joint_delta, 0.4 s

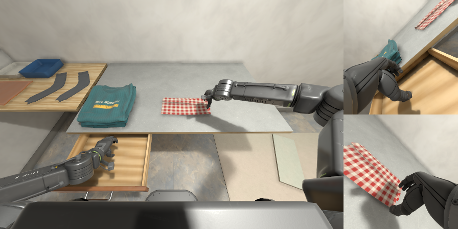R joints 94 47 -113 100 51 -51 72, 586 -202 922, 0 0 -100, 100 1 0, 50, tips 13 8 104, 18 71 106, 3 71 105, -11 71 102, -23 73 92. L joints -24 82 -27 141 -10 -55 89, 346 286 849, 19 1 -98, -98 -2 -19, 50, tips 12 -8 104, 18 -71 105, 3 -70 105, -10 -71 102, -23 -73 91. Torso joints 738. Base. Head 0 52. Camera 128 1 1401, 61 0 -79, 0 -100 0

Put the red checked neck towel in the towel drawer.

R499499500499500501500501t500500500i500500500m500500500r500500500l500499500 L818174394458696252179499t500500500i500500500r500500500l500500500 B500500500
